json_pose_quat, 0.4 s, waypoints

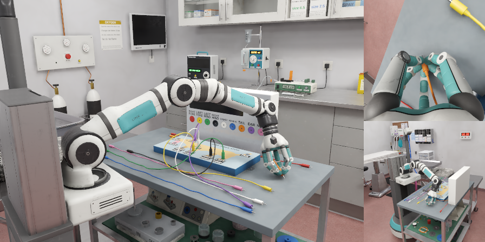R 736 -238 24, -12 -46 -88, 22 85 -47, 9, tips 0 -13 143, 12 -4 143, 8 10 142, -8 9 142, -11 -4 142. Base. Camera -259 -909 537, 59 77 -26, 79 -61 -2
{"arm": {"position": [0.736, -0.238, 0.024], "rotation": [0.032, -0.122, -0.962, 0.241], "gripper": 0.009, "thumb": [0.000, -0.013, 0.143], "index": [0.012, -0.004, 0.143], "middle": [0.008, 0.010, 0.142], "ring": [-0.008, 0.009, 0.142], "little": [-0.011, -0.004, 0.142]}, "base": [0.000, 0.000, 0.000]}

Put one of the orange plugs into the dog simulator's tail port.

{"arm": {"position": [0.745, -0.180, 0.110], "rotation": [-0.054, -0.180, -0.974, 0.124], "gripper": 0.000, "thumb": [0.000, -0.005, 0.137], "index": [-0.003, 0.001, 0.133], "middle": [-0.001, -0.002, 0.134], "ring": [0.002, -0.002, 0.134], "little": [0.003, 0.001, 0.133]}}
